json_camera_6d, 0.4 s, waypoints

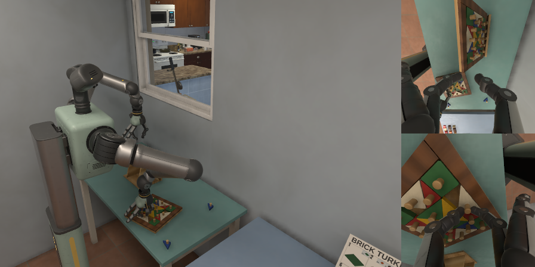R -307 441 1579, -11 84 53, -91 13 -39, 9, tips 0 -15 145, 23 93 137, 0 12 147, -23 95 135. L -378 20 1789, -1 92 40, 80 -23 55, 23, tips 0 22 145, 23 -103 129, 0 -19 146, -23 -101 131. Base. Camera 1091, 1 -91 -41
{"right": {"position": [-0.307, 0.441, 1.579], "rotation": [0.399, 0.525, -0.752, -0.911, 0.130, -0.392], "gripper": 0.009, "thumb": [0.000, -0.015, 0.145], "index": [0.023, 0.093, 0.137], "middle": [0.000, 0.012, 0.147], "ring": [-0.023, 0.095, 0.135]}, "left": {"position": [-0.378, 0.020, 1.789], "rotation": [-0.597, -0.325, 0.733, 0.802, -0.233, 0.550], "gripper": 0.023, "thumb": [0.000, 0.022, 0.145], "index": [0.023, -0.103, 0.129], "middle": [0.000, -0.019, 0.146], "ring": [-0.023, -0.101, 0.131]}, "base": [0.000, 0.000, 0.000]}

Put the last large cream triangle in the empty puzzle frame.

{"right": {"position": [-0.308, 0.442, 1.579], "rotation": [0.398, 0.525, -0.752, -0.911, 0.130, -0.392], "gripper": 0.008, "thumb": [0.000, -0.016, 0.145], "index": [0.023, 0.094, 0.137], "middle": [0.000, 0.011, 0.147], "ring": [-0.023, 0.094, 0.136]}, "left": {"position": [-0.378, 0.020, 1.789], "rotation": [-0.597, -0.326, 0.733, 0.802, -0.233, 0.550], "gripper": 0.024, "thumb": [0.000, 0.021, 0.145], "index": [0.023, -0.103, 0.128], "middle": [0.000, -0.019, 0.146], "ring": [-0.023, -0.103, 0.130]}, "base": [0.000, 0.000, 0.000]}
